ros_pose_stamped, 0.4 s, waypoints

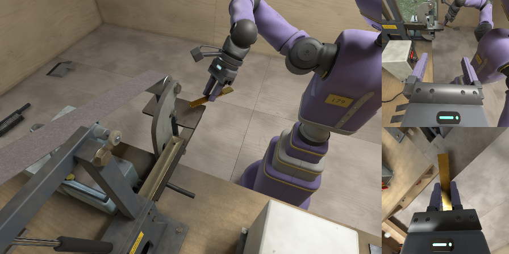R 268 -381 231, 41 -30 -86, -62 -79 -2, 19. L 348 121 369, -16 -98 -15, -99 16 -4, 68. Camera 705 -243 649, -57 -26 -78, -39 92 -3
right_pose: {position: {x: 0.2684, y: -0.3811, z: 0.2310}, orientation: {x: 0.911, y: -0.317, z: 0.253, w: 0.077}}
right_gripper: {position: 0.0191}
left_pose: {position: {x: 0.3484, y: 0.1208, z: 0.3690}, orientation: {x: 0.482, y: -0.586, z: 0.432, w: 0.488}}
left_gripper: {position: 0.0680}

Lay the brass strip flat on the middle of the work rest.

right_pose: {position: {x: 0.2755, y: -0.4298, z: 0.2287}, orientation: {x: 0.816, y: -0.513, z: 0.227, w: 0.140}}
right_gripper: {position: 0.0000}
left_pose: {position: {x: 0.3483, y: 0.1208, z: 0.3691}, orientation: {x: 0.482, y: -0.585, z: 0.433, w: 0.488}}
